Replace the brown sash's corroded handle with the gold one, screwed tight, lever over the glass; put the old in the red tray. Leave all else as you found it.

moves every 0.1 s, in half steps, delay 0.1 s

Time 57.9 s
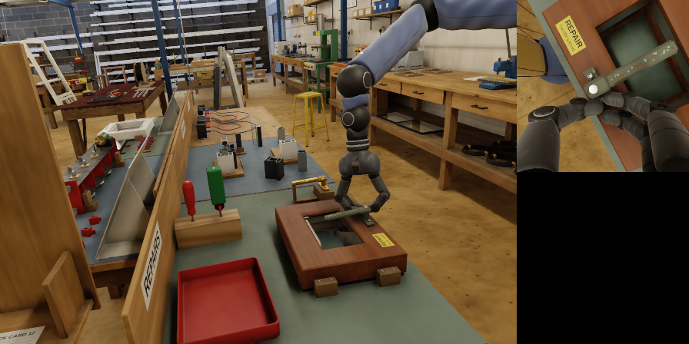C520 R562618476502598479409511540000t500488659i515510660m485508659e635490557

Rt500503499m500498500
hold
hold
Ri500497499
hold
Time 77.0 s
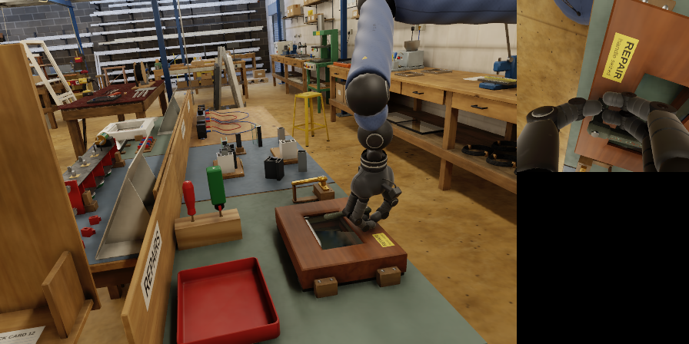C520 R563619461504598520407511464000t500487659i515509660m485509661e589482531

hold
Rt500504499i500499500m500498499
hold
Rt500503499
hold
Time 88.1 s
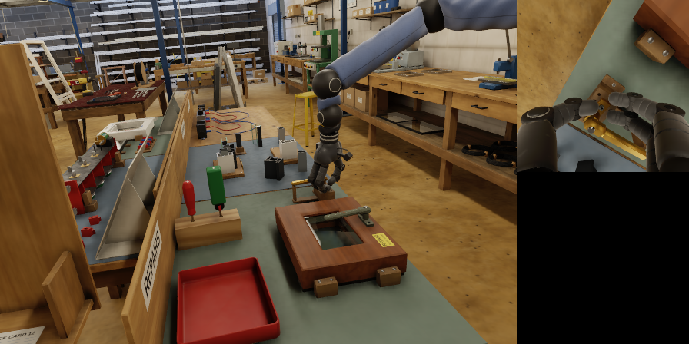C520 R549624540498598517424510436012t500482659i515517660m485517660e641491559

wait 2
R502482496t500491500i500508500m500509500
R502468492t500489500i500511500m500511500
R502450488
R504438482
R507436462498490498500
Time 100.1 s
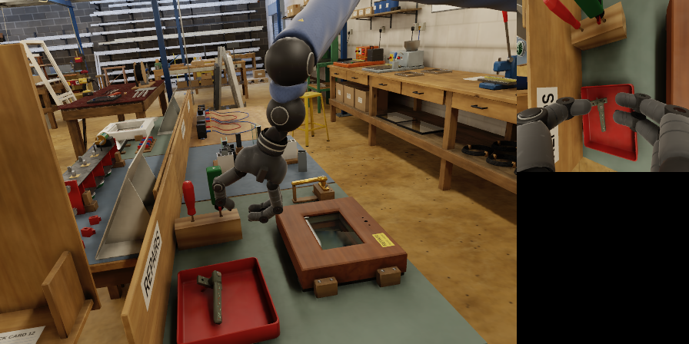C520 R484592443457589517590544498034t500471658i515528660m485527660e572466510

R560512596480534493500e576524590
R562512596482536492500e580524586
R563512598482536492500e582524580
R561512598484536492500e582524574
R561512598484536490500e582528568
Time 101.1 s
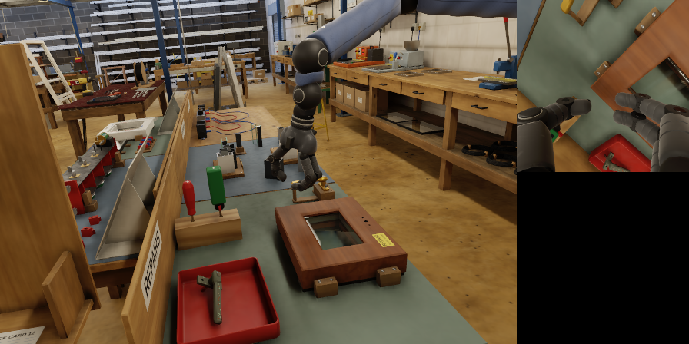C520 R517600499479598508568520429034t500471658i515528660m485527660e618477549

R561512598490538490500e573520534
R561510598492536488500e565522528
R560510596492536488500e561522524
R558512597492538490500e557520521
R558512597494538488500e554516519
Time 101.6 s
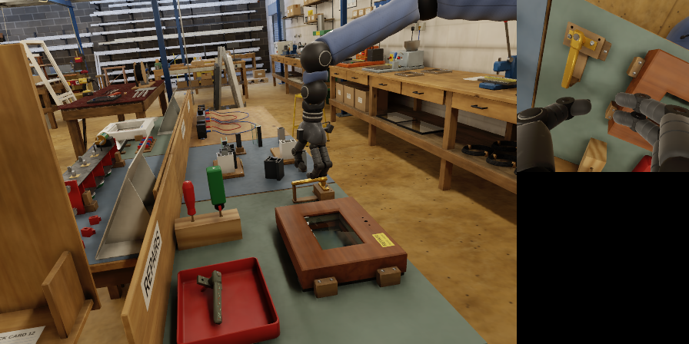C520 R533604527491600503539506408034t500471658i515528660m485527660e638482557

R554510591496536488500e540516513
R548508579496532490500e532512509
R537506557498522492500
R525502535500514494500
R510498514
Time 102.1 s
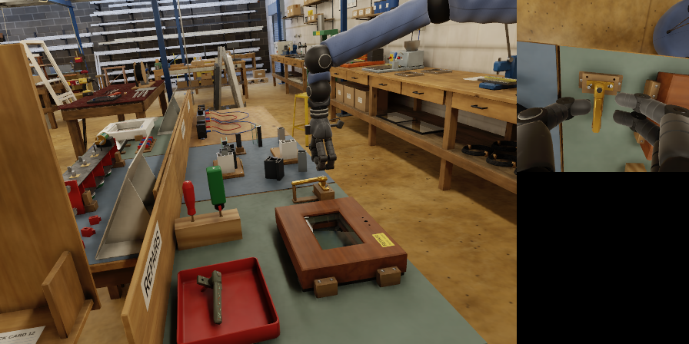C520 R545607547500600499515499401034t500471658i515528660m485527660e647484560

hold
hold
hold
hold
R502514498
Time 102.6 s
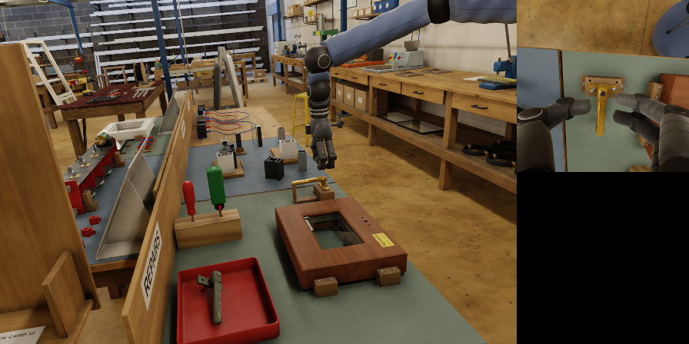C520 R545607547500600500515500401034t500471658i515528660m485527660e647484560

R502534498
R500544498
R500544498
R502538498
R502528498
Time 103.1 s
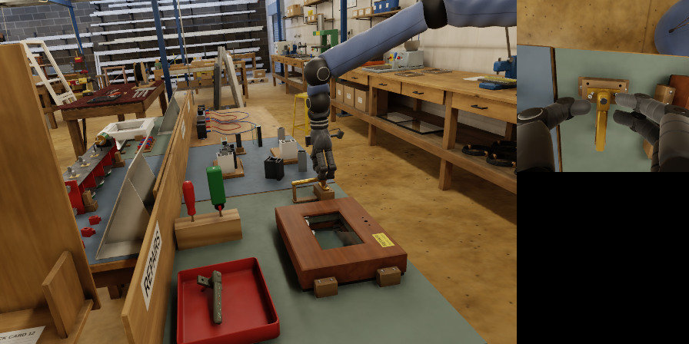C520 R545619548501600500515500401034t500471658i515528660m485527660e643489560

R502512496
hold
R502496498
hold
Rt500503500i500496500m500496500
Rt500504500i500495500m500495500
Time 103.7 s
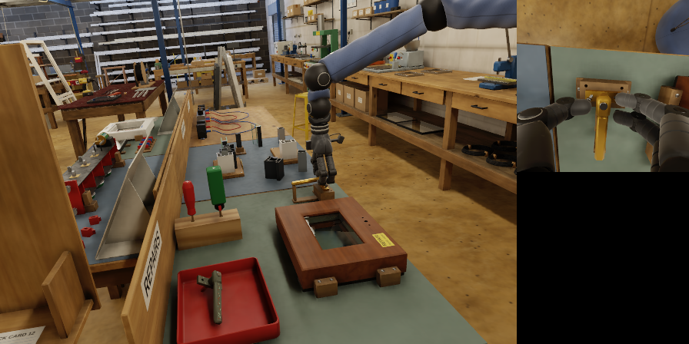C520 R545621548500600500515500401033t500471658i515528660m485527660e643489560

Ri500495500m500495500
Rt500503500i500495500m500495500
Rt500503500i500495500m500495500
Rt500503500i500495500m500495500
Rt500504500i500499500m500501500
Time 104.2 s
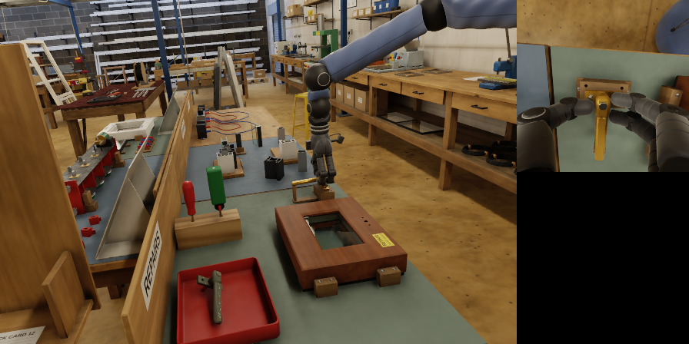C520 R545621547500600500515500401021t500477659i515520660m485520660e643489560

Rt500499500m500499500
Rt500506496i500494497m500494497
Rt500512492i500488494m500487494
Rt500518490i500484492m500484492
hold
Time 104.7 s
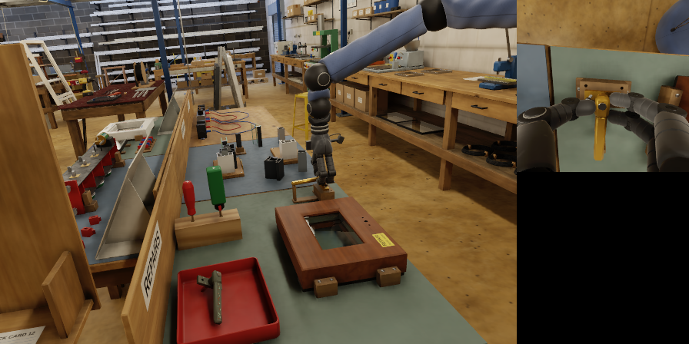C520 R545621547500600500515500401016t500479657i515518659m485518659e643489560

Rt500518491i500485493m500484493
hold
hold
Rt500517490i500484492m500484492
hold
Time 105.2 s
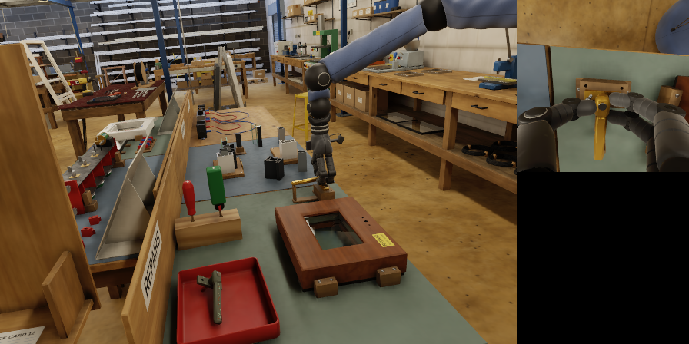C520 R545621547500600500515500401015t500480658i515518659m485518660e643489560

R502482498e500492500
R502464498e502488500
R502450498e504486500
R502444496e506482500
R502434494
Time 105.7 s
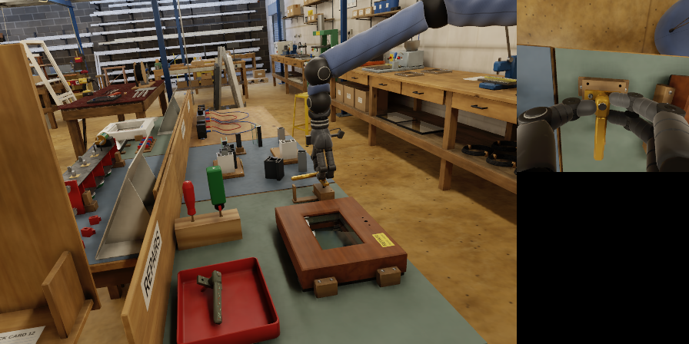C520 R545614548500600500515500401015t500480658i515518659m485518660e646486560

R502422488
R507434458
R516460422
R519482399e494492498
R521494389e484496496
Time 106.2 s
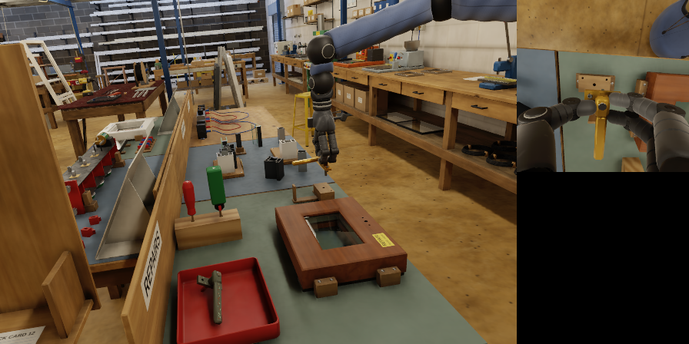C520 R547599536499600500515500401015t500480658i515518659m485517660e648482560

R521496385e478496495
R523496385e476498495
R523498385e470500493
R523498385e464498491
R523498385e456496487
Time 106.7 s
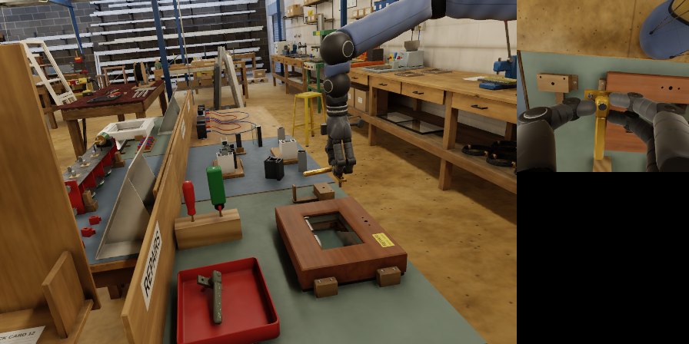C520 R553599505500600501515501401015t500480658i515518659m485518660e639480558

R521496387498502500500e454494485
R521496389e445496479
R521498393e443498477
R518504412
R514512436
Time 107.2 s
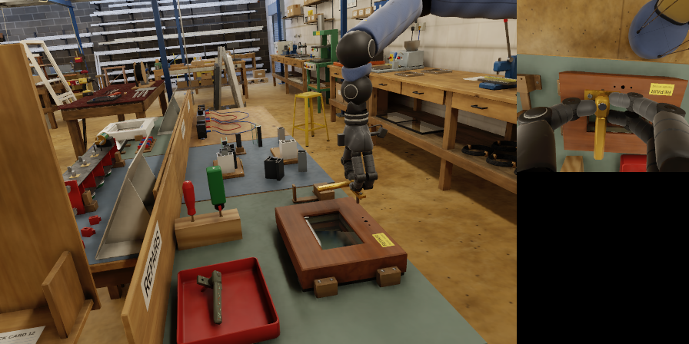C520 R559600475499600501514501401015t500480658i515518659m485518660e623478551

R509518462
R504524482
R502516494
R502504498
hold
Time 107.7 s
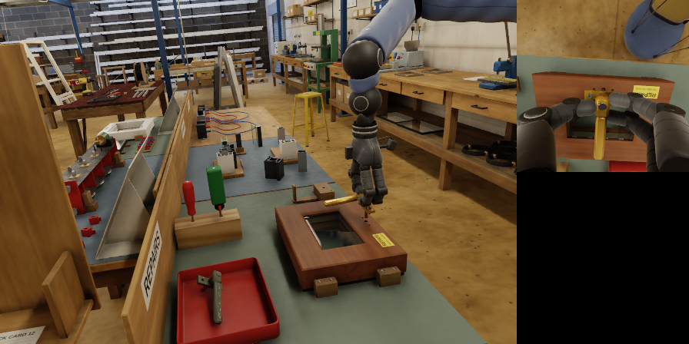C520 R560605469500600500514500401015t500480658i515518659m485517660e618481550

hold
hold
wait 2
R502498496
R502502496500498502500
R500506494
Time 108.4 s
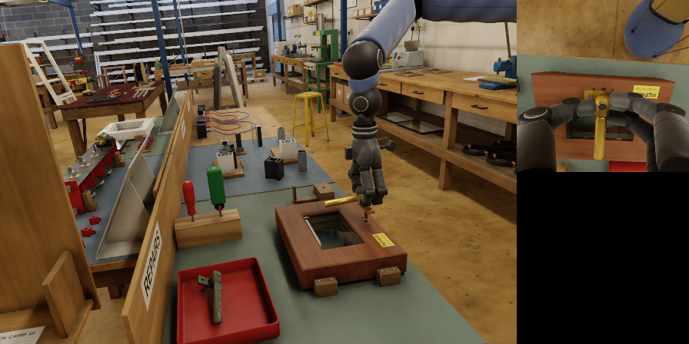C520 R560606468499600500514500401015t500480658i515518659m485518660e619481550

R502506496
R502504496500500502500
R502504496
R502504498
R502506498
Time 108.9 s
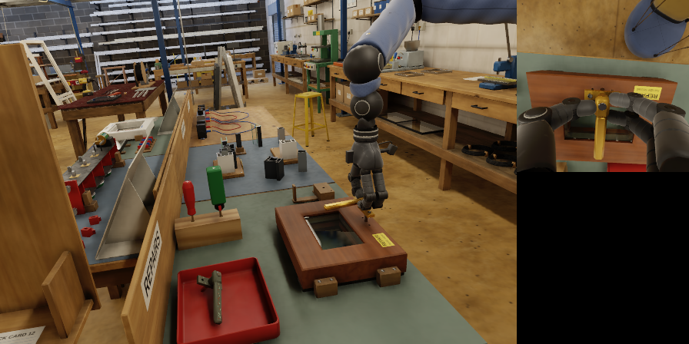C520 R560608468498600499515500401015t500480658i515518659m485518660e618483550

R502508498m500483491
R502508498
R502506498
R502506496
R502508496
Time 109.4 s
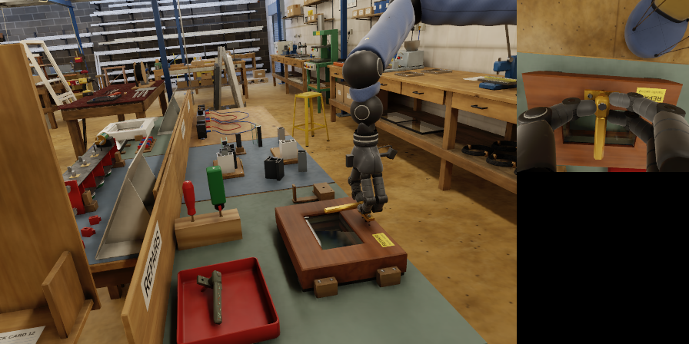C520 R560611468498600499515500401015t500480658i515518659m485517660e618485550

R502508496e500504500
R502506498e498498498
R502504498e502506500
R502504498e506512502
R502504498e504506502
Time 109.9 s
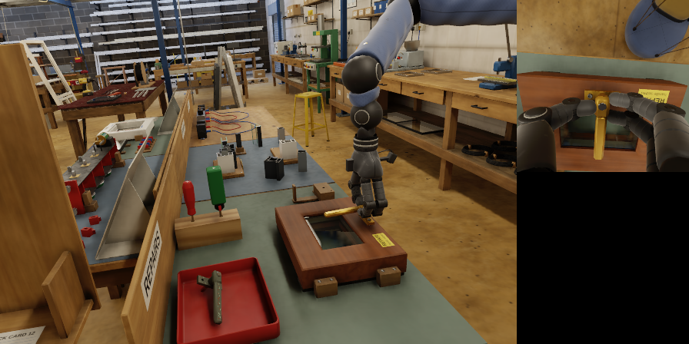C520 R560614468499600500515500401015t500480658i515518659m485517660e617485550

R500500498e504504502
R500502496
R502504496
R502496498
hold
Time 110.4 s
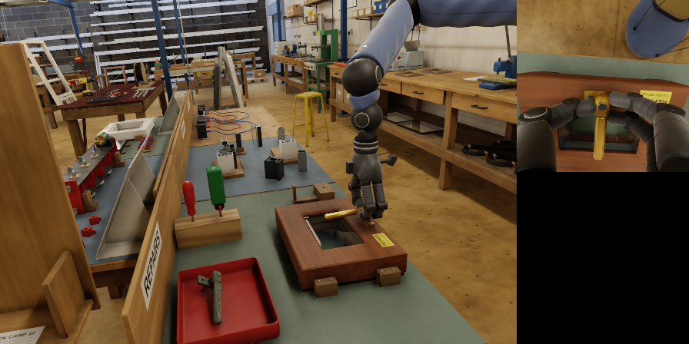C520 R560615468498600499515500401015t500480658i515518659m485517660e617486550

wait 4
Rt500514493i500487494m500486492
R500498498t500506497i500494498m500494497
Rt500499500i500500501m500500501
Rt500498500i500502500m500502500
Rt500498500i500503500m500503500
Rt500497499i500504499m500504499
Rt500495501i500506500m500507500
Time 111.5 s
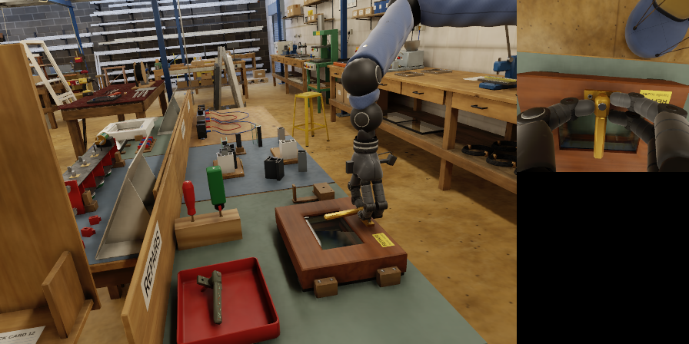C520 R560615468498600499515500401021t500476658i515520660m485520660e617486550

R502496496t500497501m500505500
hold
Ri500501500
hold
R502484498
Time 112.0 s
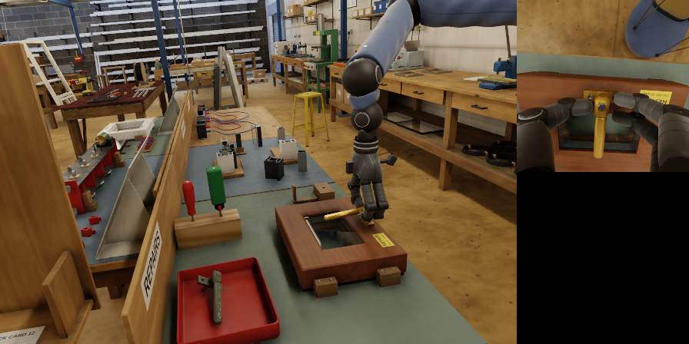C520 R560615468498600499515500401030t500473659i515526660m485526660e617486550

R502466498
R502450498
R502440498
R502444496
R502460496e506478498
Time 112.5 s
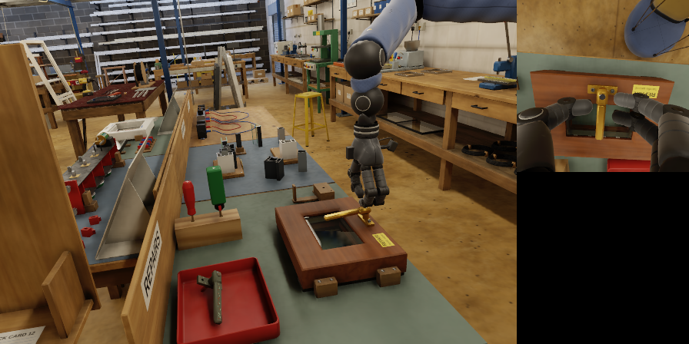C520 R560602468498600499515500401030t500473659i515526660m485526660e620480551

R500478498
hold
hold
hold
hold
R502496496502500500500t500499501i500501501m500501501
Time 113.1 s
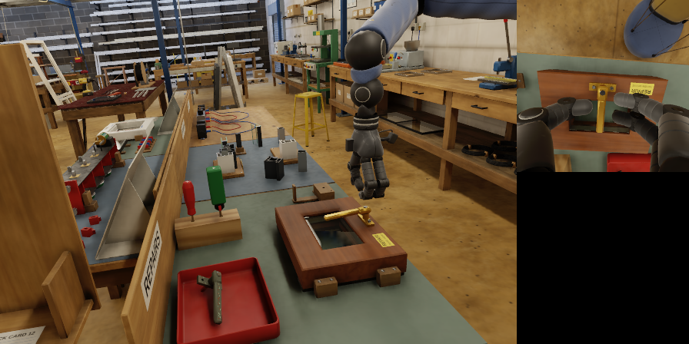C520 R560600468498600499515500401030t500473659i515526660m485526660e620478550

Rt500488511i500512511m500512511
Rt500469518i500535519m500535519
Rt500449516i500552516m500552516
Rt500454508i500545507m500545507
Rt500473501
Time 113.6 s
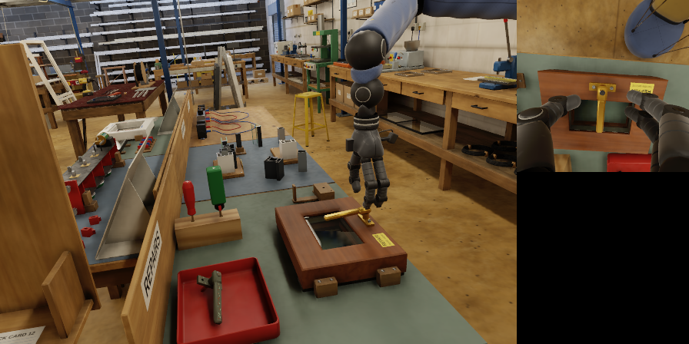C520 R560600468498600500515500401116t500431679i515569680m485570681e620478550

Rt500485497i500514497m500514497
Ri500507498
hold
R494494498500502500500t500506500i500493500m500494500
R478488503500510500500t500512500i500488500m500488500
